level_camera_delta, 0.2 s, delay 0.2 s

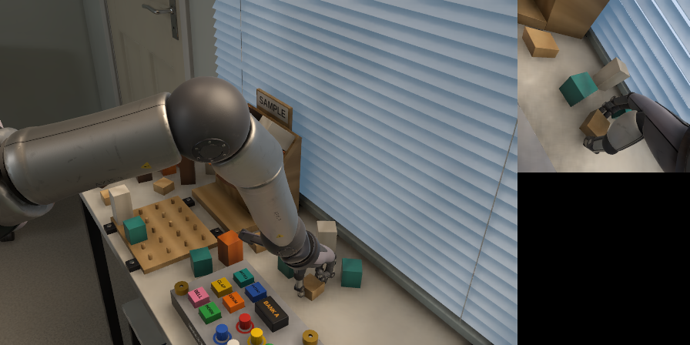R 95 651 689, 0 100 0, 70 0 71, 43, tips 13 11 105, 20 67 106, 5 67 106, -9 34 55. Base. Camera 1390, 0 51 86, 100 0 0

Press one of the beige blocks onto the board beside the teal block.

R500503500500500500487t500505500i500493500m500491500r500500500
